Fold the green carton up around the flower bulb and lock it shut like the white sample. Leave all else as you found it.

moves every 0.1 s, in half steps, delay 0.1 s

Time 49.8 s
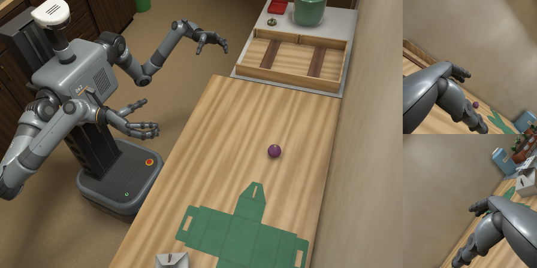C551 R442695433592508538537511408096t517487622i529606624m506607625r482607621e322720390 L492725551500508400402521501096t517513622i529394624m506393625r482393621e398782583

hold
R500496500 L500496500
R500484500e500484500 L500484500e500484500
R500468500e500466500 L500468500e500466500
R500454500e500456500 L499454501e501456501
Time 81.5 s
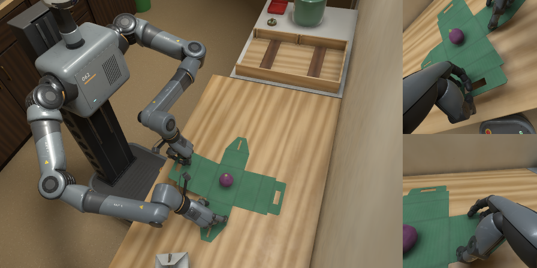C551 R490772382540581543566507425046t517504621i527589622m506544575r487540567e366721386 L454763433462592514409461513000t517464608i525442609m506455563r486458557e476704517

L490534502492498473500
L494524500494498483500
hold
hold
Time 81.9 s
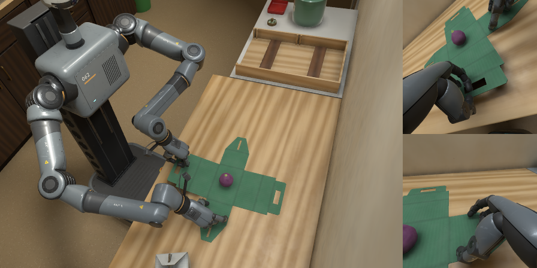C551 R490772382540581543566507425046t517504621i527589622m506544575r487540567e366721386 L452768433476597508404475514000t517464608i525442609m506455563r486458557e476707517

Rt493502500
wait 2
L503502497
L503504497
Rt493501500
hold
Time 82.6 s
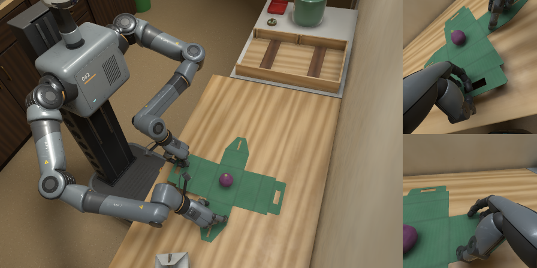C551 R490772382540581543566507425045t517505622i527589622m506544575r487540567e366721386 L452769433476597508404475514000t517464608i525442609m506455563r486458557e476707516

hold
Rt493500499 Lt502493496i500507496
L504500496t500499500i500501500
Lt500501500i500499500
L504498498500500497500t500502500i500498500
L506500508494500486500t500503500i500496500
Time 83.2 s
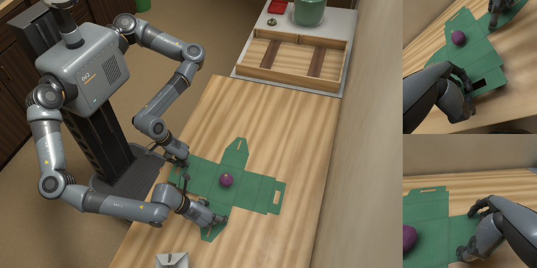C551 R490772382540581543566507425045t517504621i527589622m506544575r487540567e366721386 L453768433476597508404475514000t516465608i525442609m506455563r486458557e476707516

L506504517486500474500t500505500i500495500m500500502r500501502e508494518
L504506522482500470500t500509501i501491500m500501506r500501505e508494518
L505506521482500470500t501513500i501487500m500500506r500501505
L506512520483500474500t501512499i501487500m500500506r500501506
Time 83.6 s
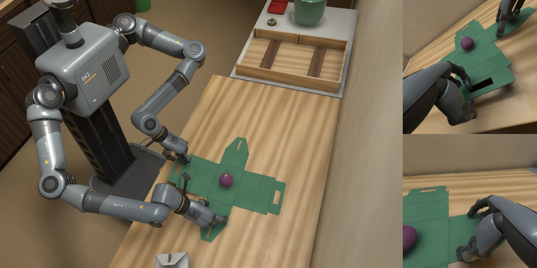C551 R490772382540581543566507425046t517504621i527589622m506544575r487540567e366721386 L454769437495600497401495516012t516473609i526433609m506456567r487459560e477706519

L509518519483502477500t501510500m500500505r500501505
L511520518484502479500t500506500m500501505
L511518518485500481500t500503500r500500502
L512518514487500482500
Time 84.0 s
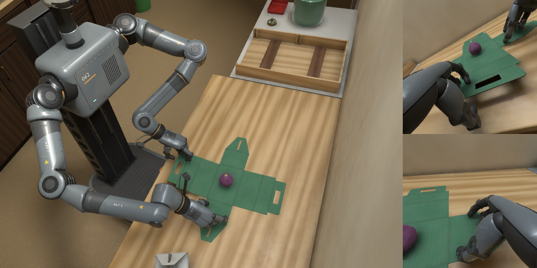C551 R490772382540581543566507425046t517504621i527589622m506544575r487540567e366721386 L456772441512598484402514516028t517484608i527423609m506456574r487460566e478707523

L512518508489502485500
L509512502495502490500
L504506498498500496500
hold
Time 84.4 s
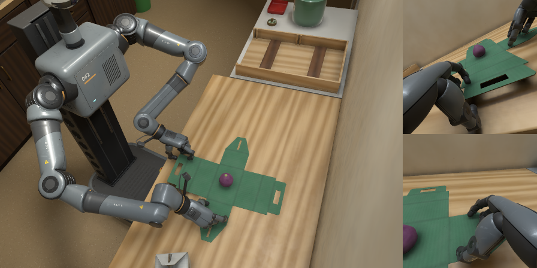C551 R490772382540581543566507425046t517504621i527589622m506544575r487540567e366721386 L458774442521595478404524516029t517485608i527423609m506456574r487460566e478709525

hold
L511502494t500497500i500503500e503490497
L522502491t500495500i500505500
L526504489501498499500i500505500
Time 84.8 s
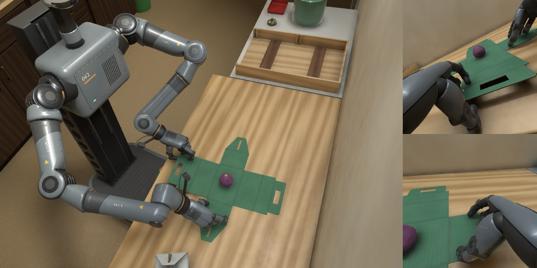C551 R490772382540581543566507425046t517504621i527589622m506544575r487540567e366721386 L460774442521595478404525515027t517483608i527424609m506456574r487460566e478709524

L522502491500500497500t500496500i500505500
Rt494501499 L512490492497502500500i500505500
L507478495496500502500t500498500i500505500
L507470495497500503500t500498500i500505500
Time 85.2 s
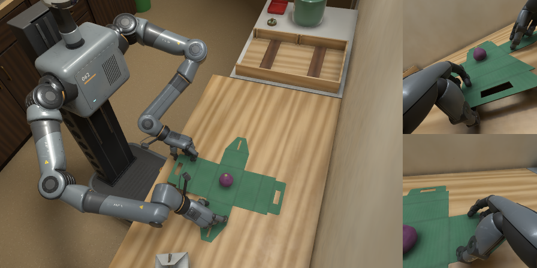C551 R490772382540581543566507425046t517504621i527589622m506544575r487540567e366721386 L463773440522595477404525515019t517479608i526431609m506456574r487460566e478707525

L510466495497502506500t500497499i500505500e509476511
L511464494498502509500t500496499i500505500
L513464495499502510500t500496500i500505500
Rt494502501i500499501 L521460492500502511500t500496500i500505500
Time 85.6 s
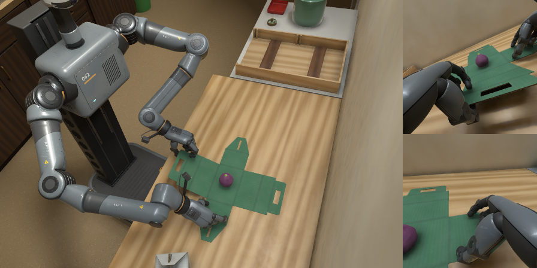C551 R490772382540581543566507425046t517504621i527589622m506544575r487540567e366721386 L464765439517595475404521515012t517475607i525437609m506456574r487460566e480703528

Rt493502501 L531454487501500514500t500502500i500505500
L533452487501500517500i500505500e509466522
L533456487501502517500i500505500e508466521
L535464486501502517500i500505500e506472520
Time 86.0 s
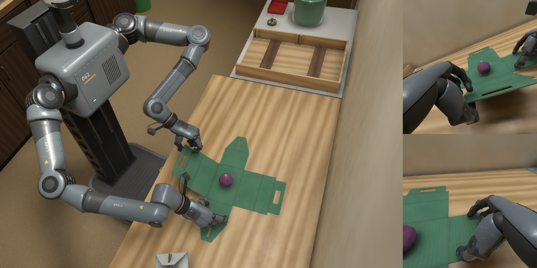C551 R490772381540581543566507425045t517504622i527588623m506544575r487540567e366721386 L470755437506597475402511516010t517476608i525443609m506456574r487460566e482697532

L538474486501500517500i500505500
Rt494502499 L538478486501500517500t500498499i500501499
L536480487501500517500t500495499i500502498m500500498r500500499
L525488490t501492498i500504496m500500497r500500497
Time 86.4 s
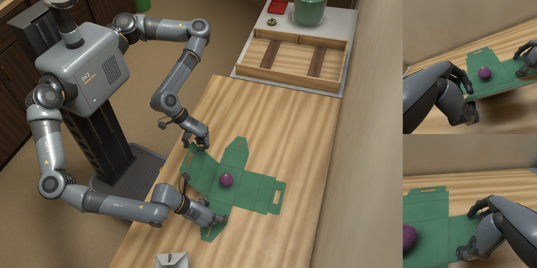C551 R490772382540581543566507425045t517505622i527588623m506544575r487540567e366721386 L477749434494597476401498517007t517476607i524448608m506456574r487460566e483693536

Ri500500499 L511498494500500503500t501491497i500506496m500500497
Rt494503499 Lt501494498m500500497r500500497
Lt501493498i500506498m500500497r500500497
Lt500495499i499505499m500500497r500500497
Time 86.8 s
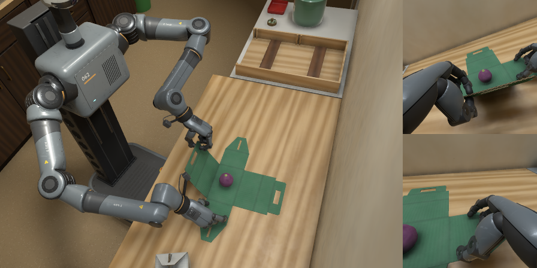C551 R489772382540581543566507425044t517505622i527588622m506544575r487540567e366721386 L479748434491597476401495517000t518469606i524452605m506456570r487459563e483692537

Lt500494498i499506498m500500497r500500497
Lt501492498i500507497m500500497r500500497
L503506497t501491497i499508496m500500497
Lt501490497m500500497r500499498
